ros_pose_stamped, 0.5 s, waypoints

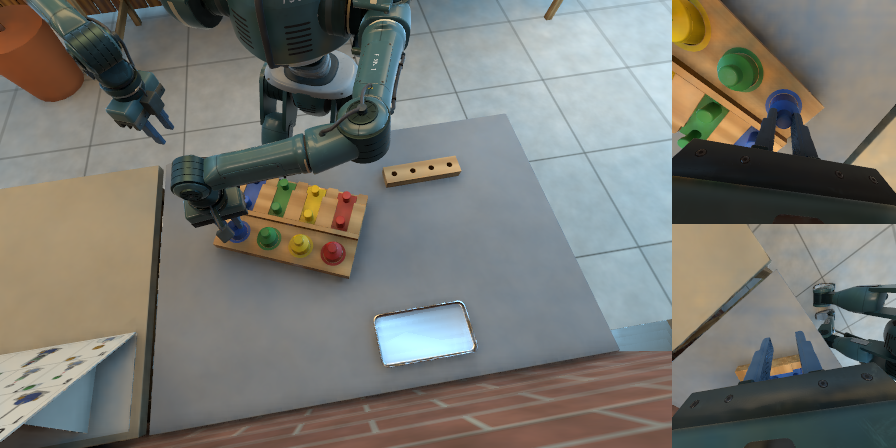R 361 -201 172, 0 0 -100, -100 -3 0, 32. L 503 -2 76, 0 -1 -100, 54 -84 1, 20. Base. Camera 694 323 728, -36 -13 -92, -28 96 -3
right_pose: {position: {x: 0.3612, y: -0.2011, z: 0.1721}, orientation: {x: 0.718, y: -0.696, z: -0.001, w: 0.001}}
right_gripper: {position: 0.0324}
left_pose: {position: {x: 0.5028, y: -0.0019, z: 0.0756}, orientation: {x: 0.960, y: 0.279, z: -0.003, w: 0.005}}
left_gripper: {position: 0.0205}
base: {forward: 0.0000, left: 0.0000, turn_left: 0.000}

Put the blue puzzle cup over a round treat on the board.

right_pose: {position: {x: 0.3614, y: -0.2005, z: 0.1712}, orientation: {x: 0.718, y: -0.697, z: 0.005, w: 0.002}}
left_pose: {position: {x: 0.5028, y: -0.0019, z: 0.0716}, orientation: {x: 0.960, y: 0.280, z: -0.003, w: 0.004}}
left_gripper: {position: 0.0325}
base: {forward: -0.0001, left: 0.0004, turn_left: 0.000}
